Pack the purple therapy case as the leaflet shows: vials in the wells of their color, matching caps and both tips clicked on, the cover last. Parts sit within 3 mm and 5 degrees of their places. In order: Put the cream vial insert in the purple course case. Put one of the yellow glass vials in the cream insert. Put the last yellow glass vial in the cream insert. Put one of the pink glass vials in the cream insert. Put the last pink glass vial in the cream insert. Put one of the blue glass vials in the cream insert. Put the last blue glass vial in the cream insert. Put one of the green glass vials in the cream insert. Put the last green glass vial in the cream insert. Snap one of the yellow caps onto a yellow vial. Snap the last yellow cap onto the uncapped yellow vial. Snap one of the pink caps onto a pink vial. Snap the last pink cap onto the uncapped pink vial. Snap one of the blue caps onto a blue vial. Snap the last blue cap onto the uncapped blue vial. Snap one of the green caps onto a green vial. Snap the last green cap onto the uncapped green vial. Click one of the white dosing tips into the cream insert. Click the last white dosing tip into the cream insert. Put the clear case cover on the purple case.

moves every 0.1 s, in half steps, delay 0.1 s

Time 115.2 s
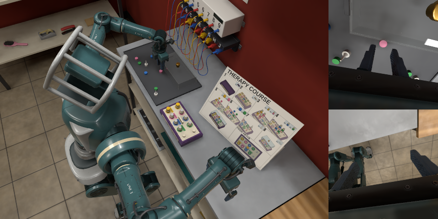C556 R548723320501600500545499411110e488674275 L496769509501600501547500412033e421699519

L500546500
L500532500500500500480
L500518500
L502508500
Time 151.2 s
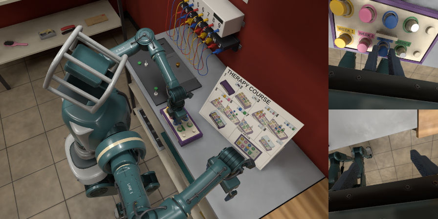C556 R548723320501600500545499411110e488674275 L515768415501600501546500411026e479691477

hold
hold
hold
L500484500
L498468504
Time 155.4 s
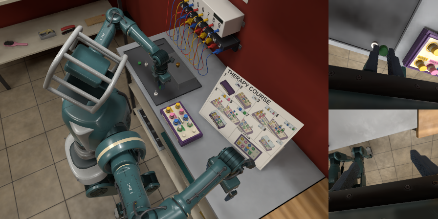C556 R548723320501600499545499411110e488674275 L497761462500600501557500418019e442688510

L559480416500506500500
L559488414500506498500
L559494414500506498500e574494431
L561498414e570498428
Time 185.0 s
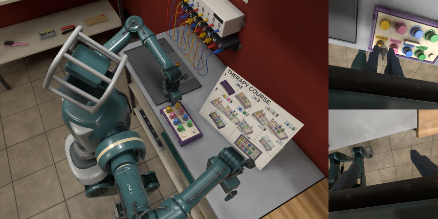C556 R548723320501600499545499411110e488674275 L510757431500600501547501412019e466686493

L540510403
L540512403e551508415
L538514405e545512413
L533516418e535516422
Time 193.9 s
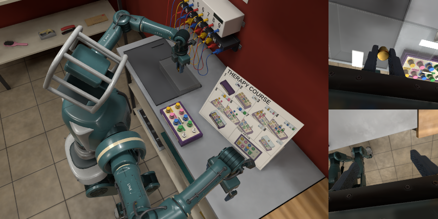C556 R548723320501600499545499411110e488674275 L521744477501600501547500412023e450688507

L502484398e536476466
L502488396e540480461
L502492396e541484457
L502496396
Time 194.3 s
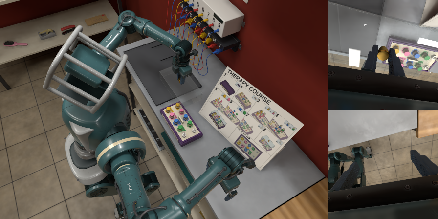C556 R548723320501600499545499411110e488674275 L521741455501600501547500412023e458684499

L502498396
L502502396
L502506398
L501510412
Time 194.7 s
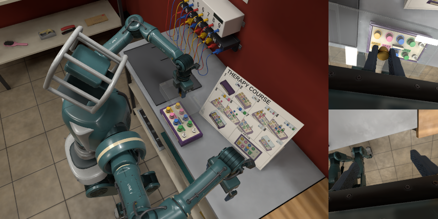C556 R548723320501600499545499411110e488675275 L521742433500600501547501412023e468682489

L502510428
L501510448e522496463
L500510464
L501506482
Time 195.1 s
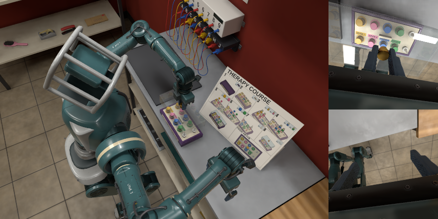C556 R548723320501600499545499411110e488675275 L521744419500600501547501412023e474682479

hold
hold
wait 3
L498498500
hold
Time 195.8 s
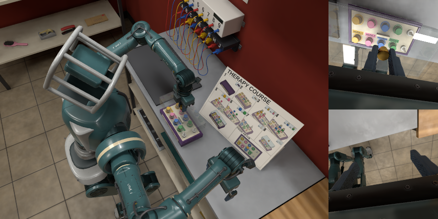C556 R548723320501600500545499411110e488675275 L521745418500600501547500412023e475682477

hold
hold
L500514500
L500528500
L498538500502500498500
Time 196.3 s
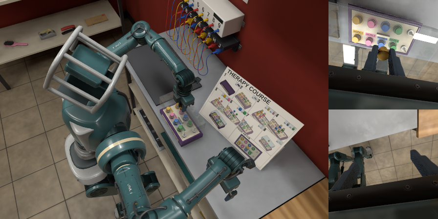C556 R548723320501600500545499411110e488675275 L521746418501600501547500412023e475682477

L496538498504500494500
L492534496505500492500
L492528496505500490500
L496522496
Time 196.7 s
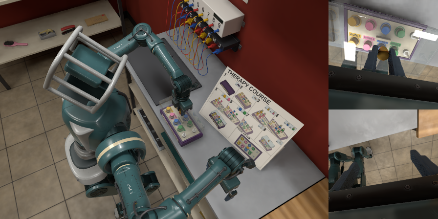C556 R548723320501600500545499411110e488675275 L520754417504600503547501412023e476685477

L500516500
L502510502
L506504504
L506506504498500504500
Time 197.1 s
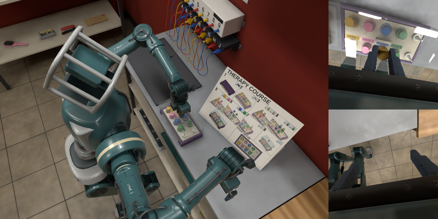C556 R548723320501600500545499411110e488675275 L520758417507600504547500412023e477686477

L504510504496500508500
L504510502496500508500
L502508500496500506500
L500504500498500504500
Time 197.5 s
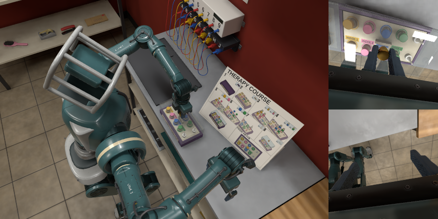C556 R548723320501600500545499411110e488675275 L521759418503600502547500412023e478688477

hold
hold
L500504500500500502522
hold
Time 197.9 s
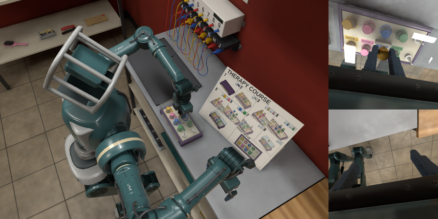C556 R548723320501600500545499411110e488675275 L521760418501600501547500412023e478689477

L500502500
hold
hold
hold
L500492500500500500510
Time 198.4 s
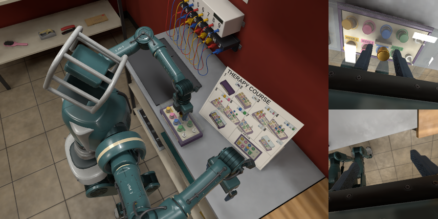C556 R548723320501600500545499411110e488675275 L521760418500600501547501412045e478689477

L500476500
L500458500500500500515
L496442500
L490430495500500500507e486460499
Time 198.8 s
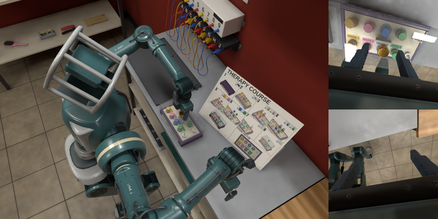C556 R548723320501600500545499411110e488675275 L521755418500600501547501412063e477687477

L477424487e482454499
L463426480e480456499
L450434475500500500500e480460499
L444448473e482464499
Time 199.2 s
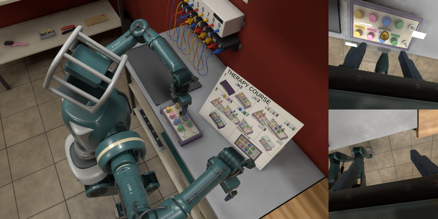C556 R548723320501600500545499411110e488674275 L517740415501600501547501412070e474678477

L446462473
L456474477
L469484484
L481492491
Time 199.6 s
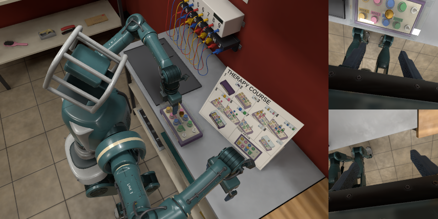C556 R548723320501600500545499411110e488674275 L506732410501600501547501412070e471672477

L492498496
hold
hold
hold
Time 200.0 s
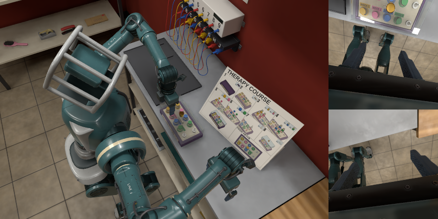C556 R548723320501600500545499411110e488674275 L503731409501600501547501412070e470671476

hold
hold
hold
hold
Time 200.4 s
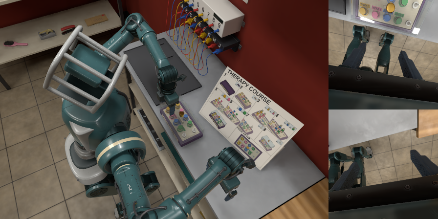C556 R548723320501600500545499411110e488674275 L503731409500600501547501412070e470671476

hold
hold
hold
hold
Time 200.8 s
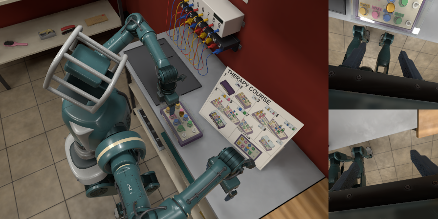C556 R548723320501600500545499411110e488674275 L503731409500600501547501412070e470671476

done
